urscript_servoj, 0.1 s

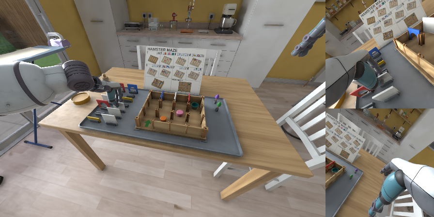R joints 127 67 -56 113 -102 95 -138, 693 -350 367, 0 0 -100, 100 0 0, 119, tips 21 -14 152, 30 130 154, 6 130 155. L joints 119 79 -87 124 56 -61 54, 691 366 76, 4 0 -100, -100 0 -4, 0, tips 21 -47 153, 30 -67 155, 6 -67 154. Torso joints 273. Base. Head 12 42. Camera 262 17 478, 73 15 -67, 21 -98 0
servoj([2.2232, 1.1684, -0.9847, 1.9804, -1.7877, 1.6574, -2.4097]) # right
rq_move(0) # right
set_thumb([0.021, -0.014, 0.152]) # right
set_index([0.030, 0.130, 0.154]) # right
set_middle([0.006, 0.130, 0.155]) # right
servoj([2.0808, 1.3731, -1.5183, 2.1555, 0.9757, -1.0652, 0.9400]) # left
rq_move(255) # left
set_thumb([0.021, -0.047, 0.153]) # left
set_index([0.030, -0.067, 0.155]) # left
set_middle([0.006, -0.067, 0.154]) # left
set_torso([0.273])
set_base([0.000, 0.000, 0.0000])
set_head([0.2094, 0.7341])

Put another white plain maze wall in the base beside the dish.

set_thumb([0.023, -0.064, 0.147]) # left
set_index([0.029, -0.054, 0.151]) # left
set_middle([0.007, -0.061, 0.152]) # left
set_base([0.000, 0.000, -0.0001])
